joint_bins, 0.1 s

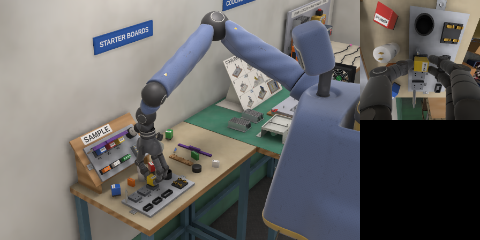R joints 117 0 -111 103 -62 25 16, 620 201 60, -6 1 -100, -100 5 6, 34, tips 0 -27 176, 15 30 178, -15 30 178. Torso joints 579. Camera -344 1392 1069, 51 -74 -45, -83 -56 -1

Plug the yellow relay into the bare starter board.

128 128 128 128 128 128 128 64 128 126 128 128 128 128 128 127 127 128
